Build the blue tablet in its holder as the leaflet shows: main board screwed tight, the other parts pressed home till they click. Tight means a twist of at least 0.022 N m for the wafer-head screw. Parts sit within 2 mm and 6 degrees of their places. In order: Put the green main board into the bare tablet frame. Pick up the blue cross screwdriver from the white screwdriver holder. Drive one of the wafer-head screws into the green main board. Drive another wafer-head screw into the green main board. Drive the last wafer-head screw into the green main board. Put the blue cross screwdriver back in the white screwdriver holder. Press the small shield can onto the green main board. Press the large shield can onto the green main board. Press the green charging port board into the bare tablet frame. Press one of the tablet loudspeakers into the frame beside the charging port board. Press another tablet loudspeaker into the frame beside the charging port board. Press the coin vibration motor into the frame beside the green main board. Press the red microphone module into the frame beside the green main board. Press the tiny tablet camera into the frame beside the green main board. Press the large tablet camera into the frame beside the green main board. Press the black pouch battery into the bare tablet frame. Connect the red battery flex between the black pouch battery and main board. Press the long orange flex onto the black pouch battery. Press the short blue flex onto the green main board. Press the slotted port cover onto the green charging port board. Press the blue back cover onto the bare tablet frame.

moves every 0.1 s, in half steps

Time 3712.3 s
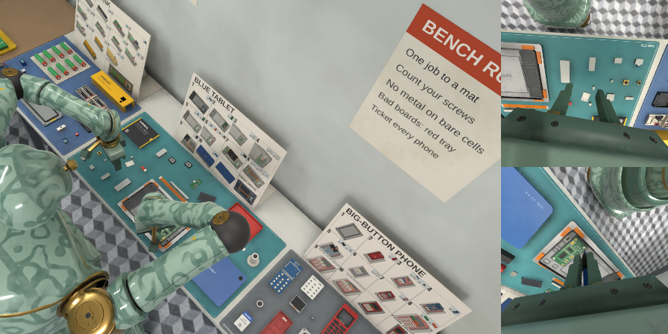C557 R471803373494599514409500459011e520702333 L431799431500600500441500580043e362738453

R506500502500386500500
R505500504500386500500
R502498505501396498500
R500498504501410498500
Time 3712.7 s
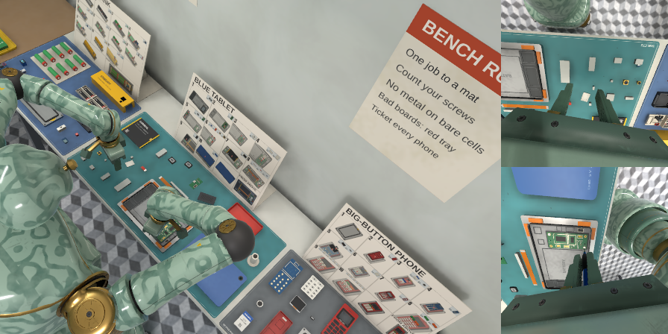C557 R472803374486599506463500407011e523706330 L431799431500600500441500580043e362738453

R499500502501430498500
R499500502500452500500
R500500500500474500500
hold
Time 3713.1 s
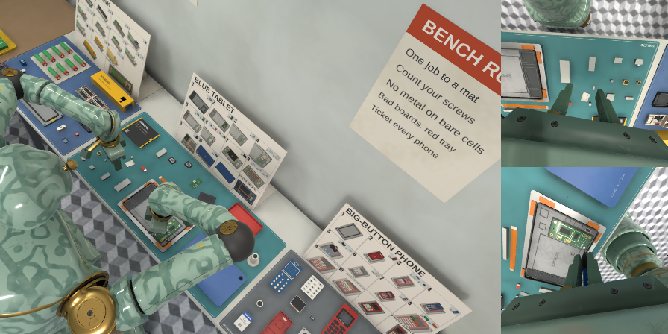C557 R472803375485599501493500400011e523709330 L431799431500600500441500580043e362738453

hold
hold
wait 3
R498500499500498500500
R498502499
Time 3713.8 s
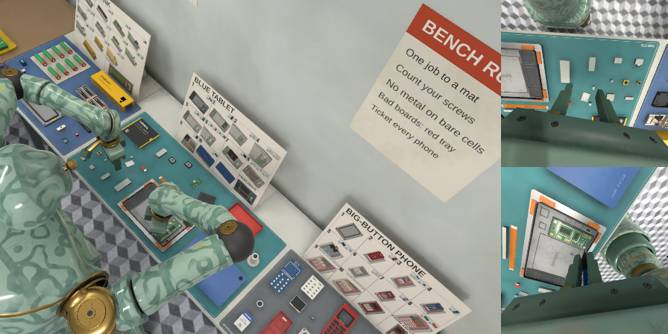C557 R472803375485599501494500400011e523709330 L431799431500600500441500580043e362738453

R498504499
R500504500
R500502500
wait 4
R498500499
hold
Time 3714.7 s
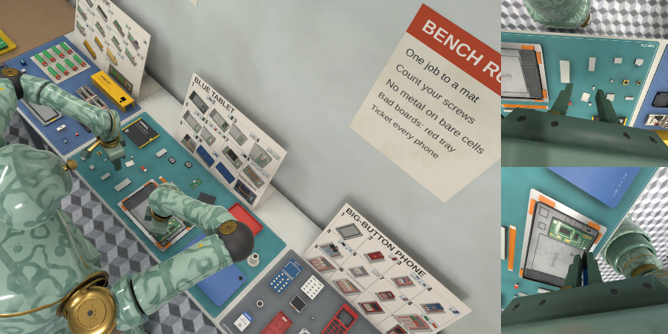C557 R472804375485599501494500400011e523710331 L431799431500600500441500580043e362738453

hold
R500502500499500502500
hold
hold
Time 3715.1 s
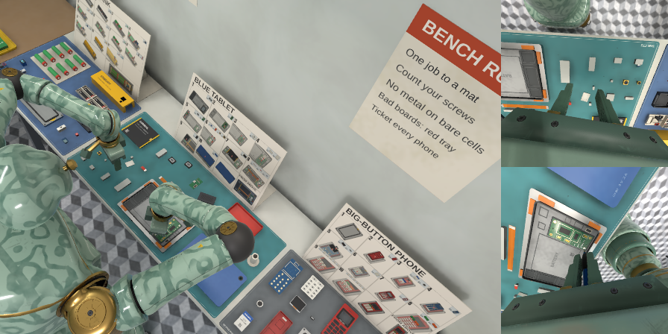C557 R472804375484599501494500400011e523710331 L431799431500600500441500580043e362738453

hold
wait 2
R500502500500508500500
R499504497500524500500
R499506497501536498500
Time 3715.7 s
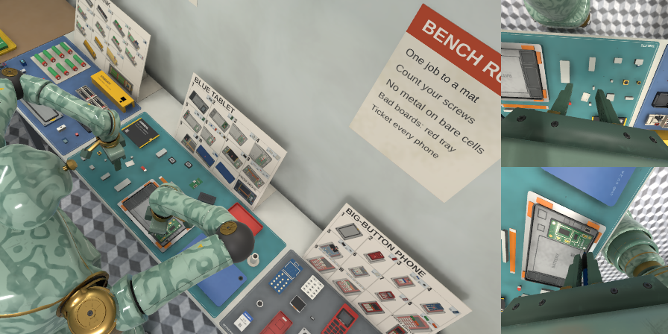C557 R472804375484599502486500401011e523710330 L431799431500600500441500580043e362738453

R499506497500540500500
R499506497500540500500
R499506497500540500500
R499506497498540499500
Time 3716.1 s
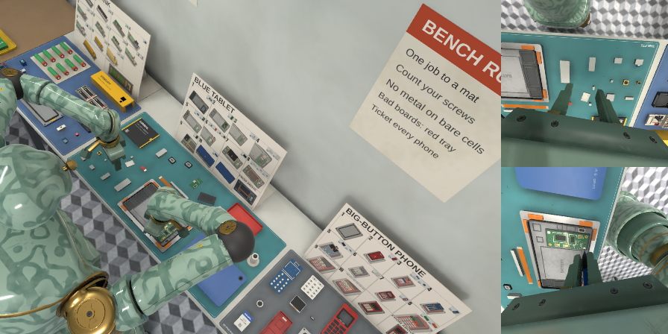C557 R471804374486599507459500409011e523708330 L431799431500600500441500580043e362738453

R498506499498540499500
R499508497500540500500
R499508497500540500500
R499506497499540502500
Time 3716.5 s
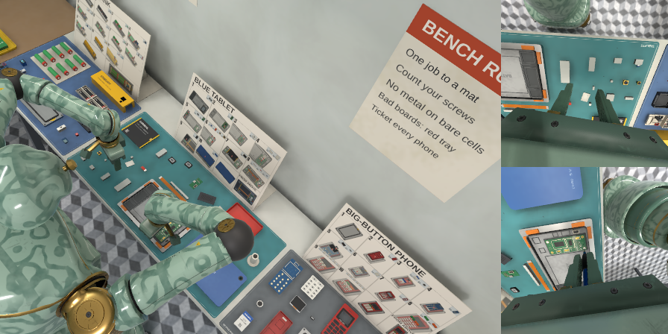C557 R471804374488599511435500424011e522706331 L431799431500600500441500580043e362738453

R499506497499540502500
R498506499497540501500
R498506499498540499500
R498506499498532499500
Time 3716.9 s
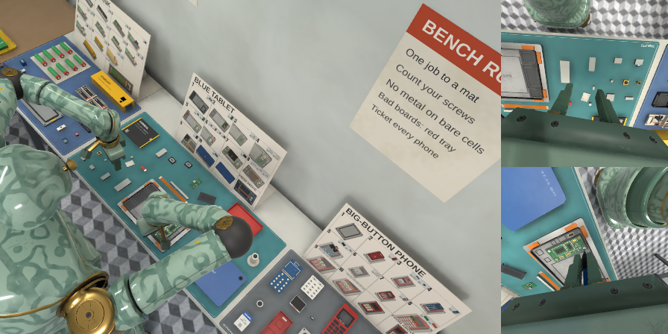C557 R471804374491599513416500446011e521705332 L431799431500600500441500580043e362738453

R499506497500516500500
hold
hold
hold
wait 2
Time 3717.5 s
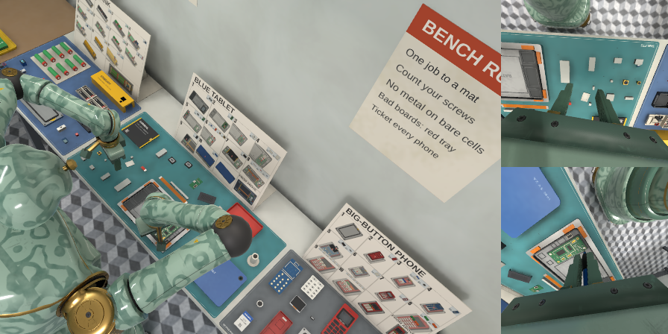C557 R471804374492599514412500452011e521705332 L431799431500600500441500580043e362738453

hold
R499506497500510500500
R499506497500524500500
R498506499498536499500
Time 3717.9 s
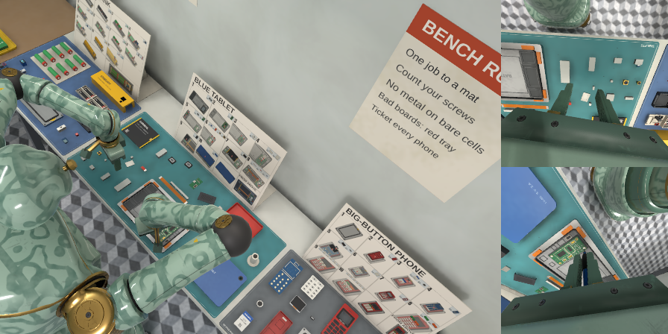C557 R471804373494599515407500462011e521705332 L431799431500600500441500580043e362738453

R498506499497540501500
R498506499499540502500
R496506498500540500500
R496506498500540500500
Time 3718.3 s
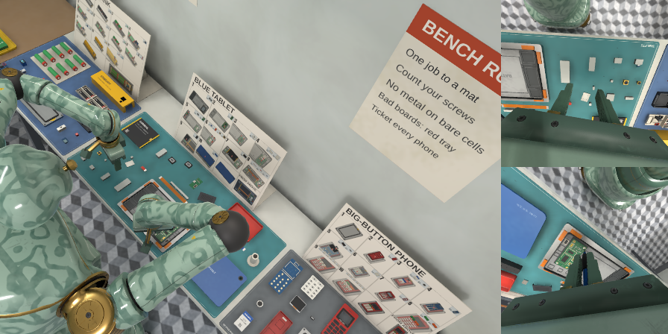C557 R470804373498599516401500487011e519704334 L431799431500600500441500580043e362738453

R498506499497540501500
R498506499499540502500
R498506499500540500500
R498506499500540500500
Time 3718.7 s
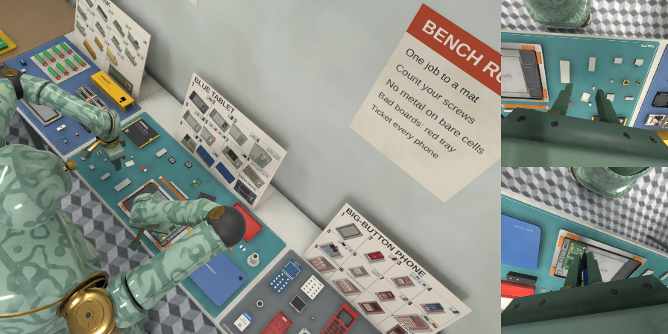C557 R470804373503599516402500519011e517704337 L431799431500600500441500580043e362738453

R498506499499540502500
R498506499499540502500
R498506499499540502500
R498506499500532500500
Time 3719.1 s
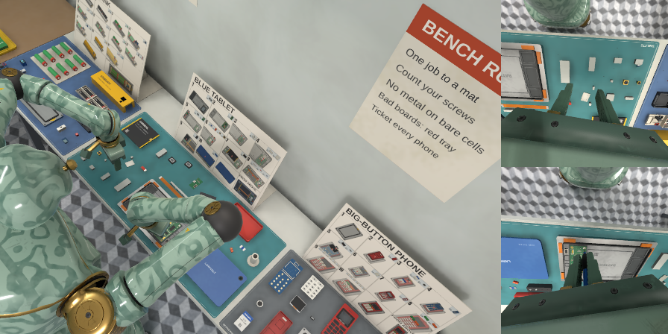C557 R470804374507599514411500546011e515703339 L431799431500600500441500580043e362738453

R498506499
hold
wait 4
R500496500
R500492500
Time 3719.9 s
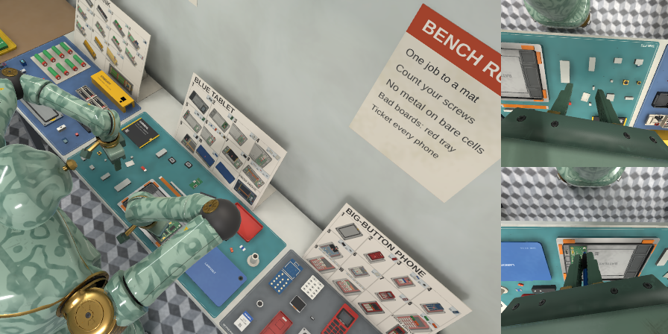C557 R470804374508599514413500549011e515703340 L431800431500600500441500580043e362738453

hold
R499496497
hold
hold
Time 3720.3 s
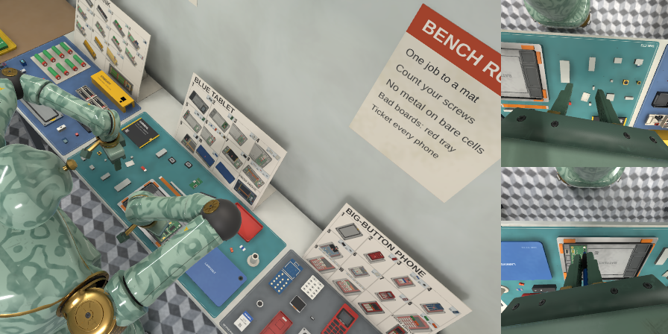C557 R470803373508599514413500549011e515702340 L431799431500600500441500580043e362738453

R506492501500472500500
R515484500500442500500
R528482501500416500500
R540486504500398500500e553528427
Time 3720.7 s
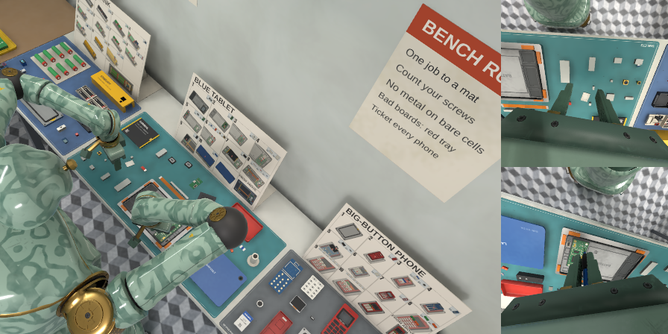C557 R473800374502599516401500515011e519701333 L431799431500600500441500580043e362738453

R549492508500392500500e566574411
R556498506500392500500e556582415
R560502506500390500500e533558438
R560500508501386498500e516534461
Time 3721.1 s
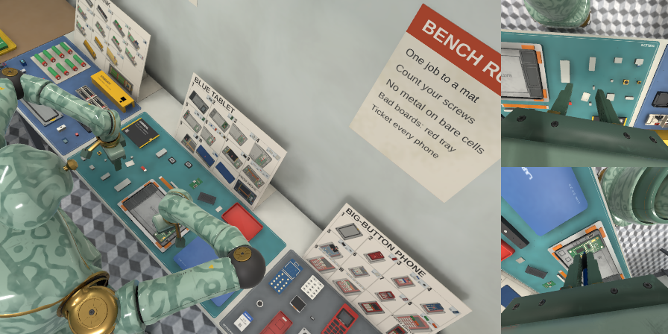C557 R482799375491599513414499449011e530715316 L431799431500600500441500580043e362738453

R557500509501386498500e509530478
R557498509501386498500
R559500510500386500500
R560500508500386500500
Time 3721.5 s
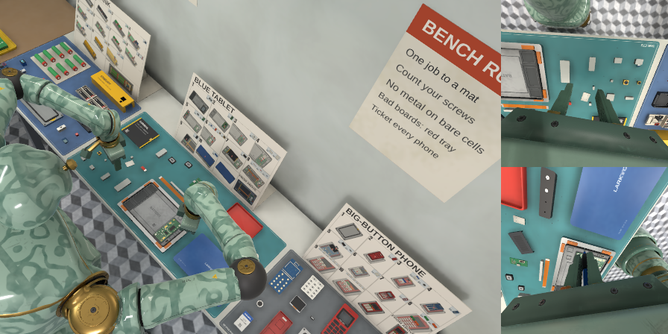C557 R496799377484599501490499401011e531721313 L431799431500600500441500580043e362738453

R558500507503386499500
R560498508503388499500
R559498510501388498500
R559500510501386498500e493514521
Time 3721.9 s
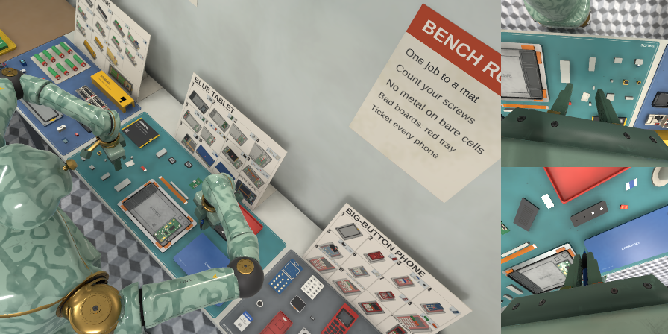C557 R509799379488599489566500425011e531726316 L431799431500600500441500580043e362738453

R557500509501386498500
R557500509501388498500
R550506506500388500500
R539512506500392500500
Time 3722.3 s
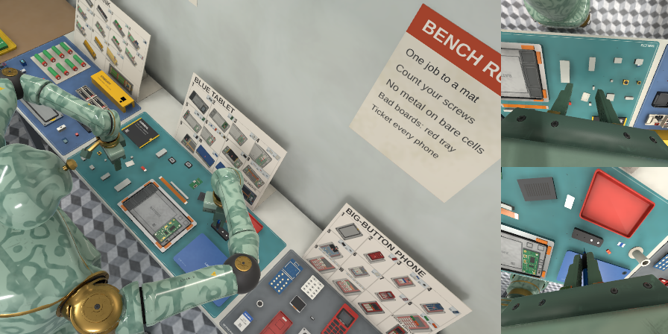C557 R521800381499599484600501497011e530731319 L431799431500600500441500580043e362738453

R523514503501412498500
R511512500501438498500
R503506499500466500500
R500502500
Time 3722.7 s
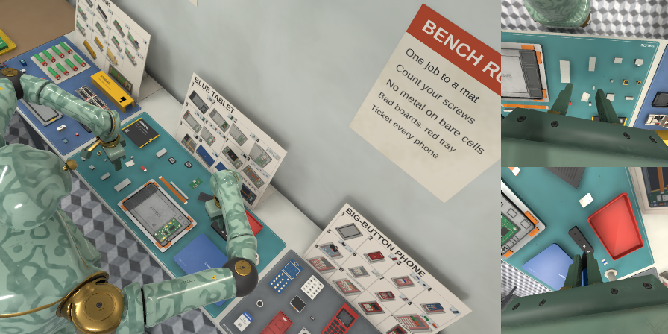C557 R524803381507599485590500544011e529735319 L431799431500600500441500580043e362738453

R500500500
Re502490501
hold
hold
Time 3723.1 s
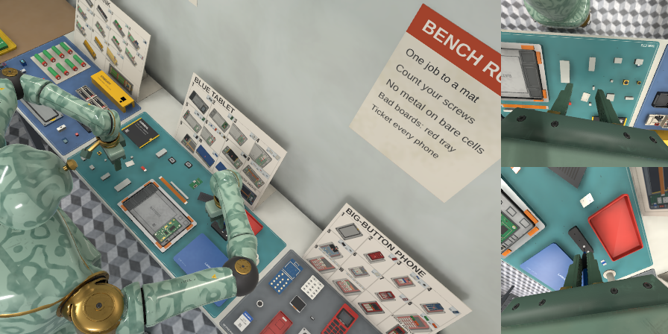C557 R524803381507599485590500544011e529734319 L431800431500600500441500580043e362738453

hold
R500498500
R499498502
R499500502
R498502499501500498500
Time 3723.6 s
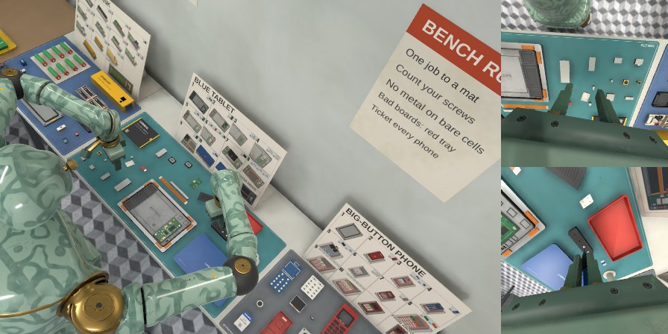C557 R524803382507599485590500544011e529734319 L431799431500600500441500580043e362738453

R498504499
R498504499
hold
hold
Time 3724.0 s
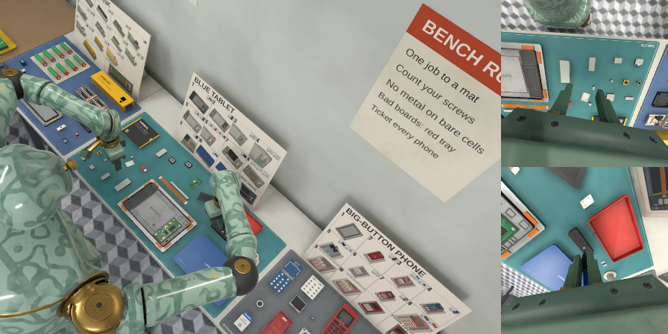C557 R524804382507599485590500544011e529735319 L431799431500600500441500580043e362738453

hold
hold
R501496498
R501492498
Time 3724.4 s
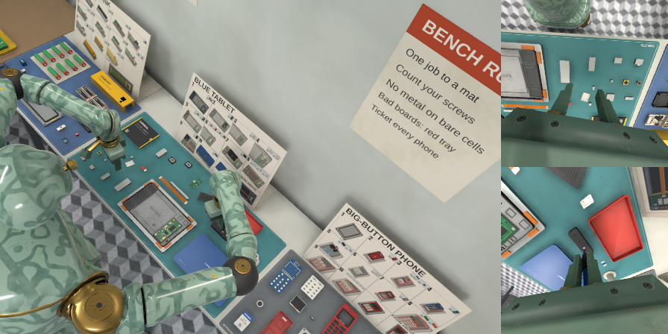C557 R524803382507599485590500544011e529734319 L431799431500600500441500580043e362738453

R498488499500498500500
R488480502500494500500
R475474502500488500500
R447480508500472500500
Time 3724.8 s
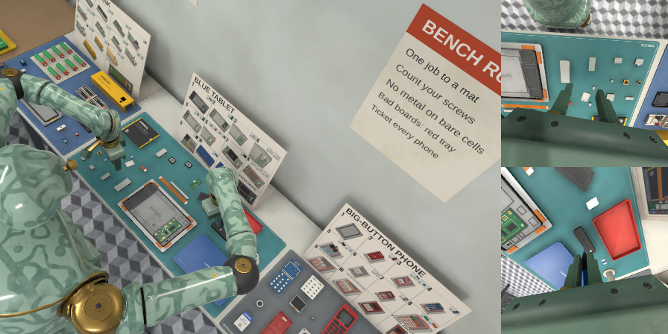C557 R522800382508599486588500548011e529732319 L431799431500600500441500580043e362738453

R420490514500456500500
R406498517498450499500
R406500517499450502500
R407500515499448502500
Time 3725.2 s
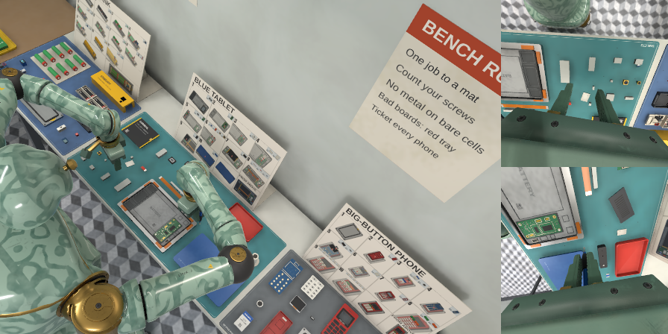C557 R502799386513599490563500578011e527733326 L431800431500600500441500580043e362738453

R407498515500448500500
R409500516500450500500
R417504512500456500500
R447512508500472500500
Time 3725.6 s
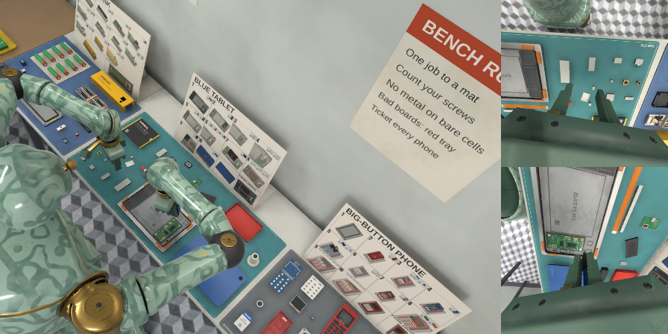C557 R483799389516599495533500594011e521735335 L431799431500600500441500580043e362738453

R477520503499488502500
R493516501499496502500
hold
hold
